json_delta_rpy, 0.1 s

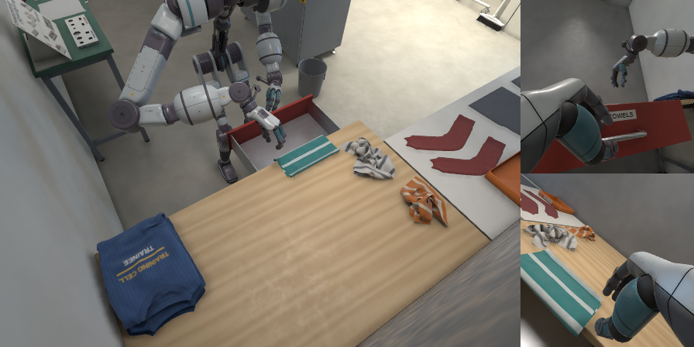R 569 -72 919, 27 8 -96, 91 30 28, 45, tips 21 26 153, 30 90 155, 6 91 155. L 209 127 709, 62 -63 -47, -61 -2 -79, 30, tips 21 -33 153, 30 -84 154, 6 -83 154. Base. Camera 1301 -560 1971, -49 28 -83, 50 87 0

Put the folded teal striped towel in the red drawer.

{"right": {"position": {"x": -0.1, "y": 0.5, "z": -0.4}, "rotation": {"roll": 0.2, "pitch": -0.4, "yaw": 0.0}, "grip": 0.47, "thumb": {"thumb_x": 0.0, "thumb_y": -1.5, "thumb_z": 0.0}, "index": {"index_x": 0.0, "index_y": 1.5, "index_z": 0.0}, "middle": {"middle_x": 0.0, "middle_y": 1.3, "middle_z": 0.0}}, "left": {"position": {"x": -0.2, "y": 3.9, "z": 8.4}, "rotation": {"roll": -0.2, "pitch": 0.1, "yaw": 0.0}, "grip": 0.39, "thumb": {"thumb_x": 0.0, "thumb_y": 3.9, "thumb_z": 0.0}, "index": {"index_x": 0.0, "index_y": -3.4, "index_z": 0.0}, "middle": {"middle_x": 0.0, "middle_y": -3.5, "middle_z": 0.0}}}
